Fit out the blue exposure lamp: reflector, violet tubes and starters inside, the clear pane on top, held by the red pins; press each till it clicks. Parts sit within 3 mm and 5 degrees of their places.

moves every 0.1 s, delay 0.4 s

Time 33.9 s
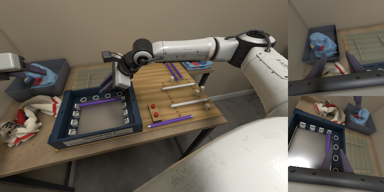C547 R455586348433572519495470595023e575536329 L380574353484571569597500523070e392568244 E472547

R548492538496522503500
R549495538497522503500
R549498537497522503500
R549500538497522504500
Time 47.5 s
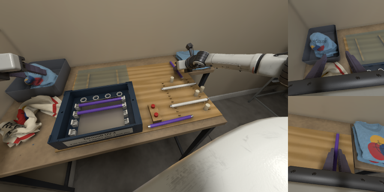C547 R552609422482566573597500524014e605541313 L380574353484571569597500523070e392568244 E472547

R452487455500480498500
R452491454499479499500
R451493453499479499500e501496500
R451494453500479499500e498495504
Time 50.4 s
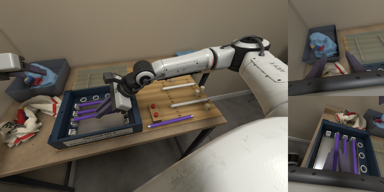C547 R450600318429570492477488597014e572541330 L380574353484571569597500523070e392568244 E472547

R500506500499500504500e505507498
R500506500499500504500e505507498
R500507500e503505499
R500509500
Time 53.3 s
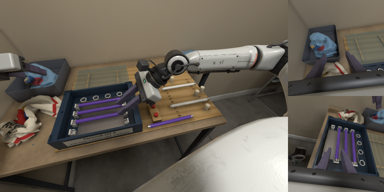C547 R484591321430570488476493597035e604538313 L380574353484571569597500523070e392568244 E472547

R558522494497499496500
R541528496e514500472
R522529498499500498500e505502489
R508519499
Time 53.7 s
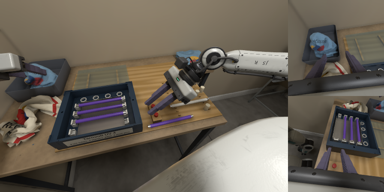C547 R512595319435574485475498597035e621536292 L380574353484571569597500523070e392568244 E472547

R503507500
R501502500
hold
R500502500
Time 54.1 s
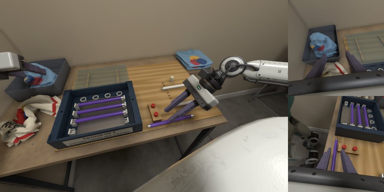C547 R524604317436575484475500597035e625535284 L380573353484571569597500523070e392567244 E472547

R500508500
R500516500
R500520500
R500519501
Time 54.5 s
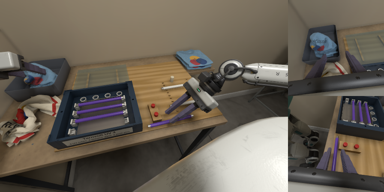C547 R524604318437576484475500597035e625535285 L380573353484571569597500523070e392567244 E472547

R500511500
R500503500
hold
R500500500500500499464
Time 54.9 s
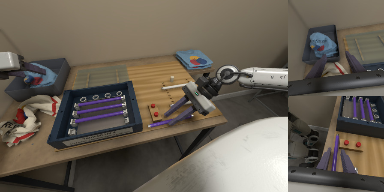C547 R524611318437575483475500597035e624536287 L380573353484571569597500523070e392567244 E472547

hold
R500500500500500500500
hold
hold
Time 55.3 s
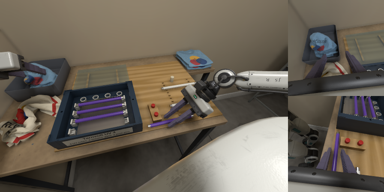C547 R524613318437576484475500597035e624536288 L380573353484571569597500523070e392567244 E472547

hold
hold
hold
R499485500
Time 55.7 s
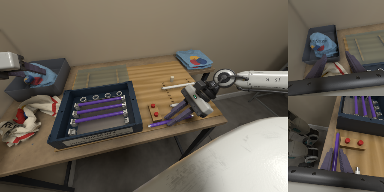C547 R524613318437576484475500597015e624536288 L380573353484571569597500523070e392567244 E472547

R496467500
R486454500499500499500
R473450499497500499500
R458456498496500498500
R447466497495500498500e469497550 Le501500500
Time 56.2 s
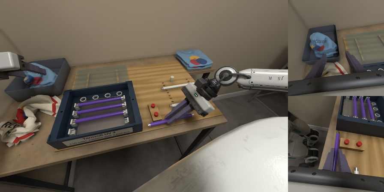C547 R523606318437576484475500597014e624535286 L380573353484571569597500523070e392567244 E472547

R441476496495501498500e459492555
R437483495495501498500
R435492492495501498500
R435497491495502498500
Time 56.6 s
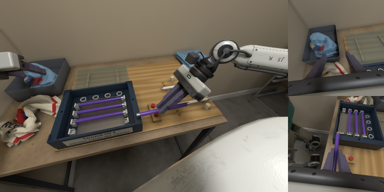C547 R507588317440577479475506597014e616536300 L380573353484571569597500523070e392567244 E472547

R436502489495502499500
R437508487494501499500e437497527
R441518487494501499500
R448527488496501499500
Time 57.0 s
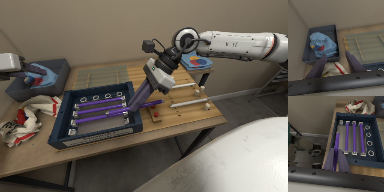C547 R479584314443578474477515596014e592533322 L380574353484571569597500523070e392568244 E472547

R466533492497501500500
R484533497
R495521500
R499508500
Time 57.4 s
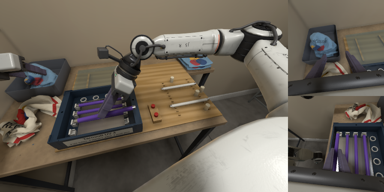C547 R452592308446578468478524595014e566534332 L380574353484571569597500523070e392568244 E472547

hold
hold
R501504500
R501508500500501499500
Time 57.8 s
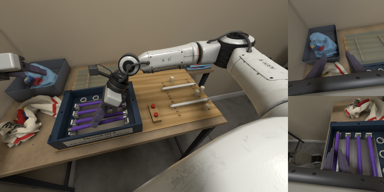C547 R449600307445577468479524595014e561539332 L380574353484571569597500523070e392568244 E472547

R500507500
R498505500
R498505500500500501500
R499506500500500503500
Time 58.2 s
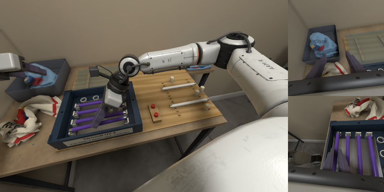C547 R450602307445577468480524595014e561540332 L380574353484571569597500523070e392568244 E472547

R501506500499500504500
R501506500499500504500
R500506500
R500508500
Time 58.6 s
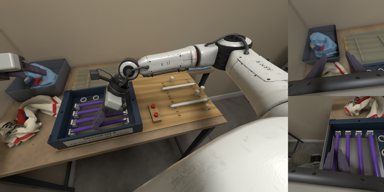C547 R449604307443576468479524595014e561541332 L380574353484571569597500523070e392568244 E472547

R500512500
R501516500
R501517500
hold
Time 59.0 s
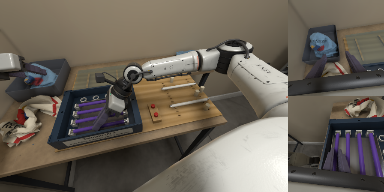C547 R449605307440573468478524595014e563544332 L380574353484571569597500523070e392568244 E472547

hold
R501509500
R501502500501500497510
R501501500501500497509
